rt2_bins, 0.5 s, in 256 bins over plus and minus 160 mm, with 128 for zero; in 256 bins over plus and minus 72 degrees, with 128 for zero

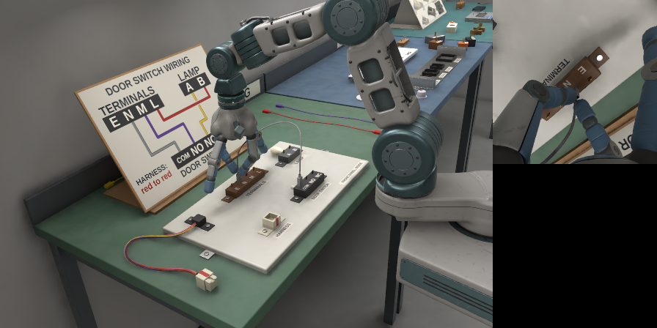R 552 213 67, 0 1 -100, 99 16 0, 2, tips 0 -10 156, 106 0 151, 0 11 156, -108 0 150. Base. Camera -187 862 601, 65 -60 -47, -70 -71 -8

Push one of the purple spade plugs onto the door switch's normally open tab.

0 128 128 128 128 128 128 223 128 124 129 133 128 124 128 134 130 123 128 124 128 128 128
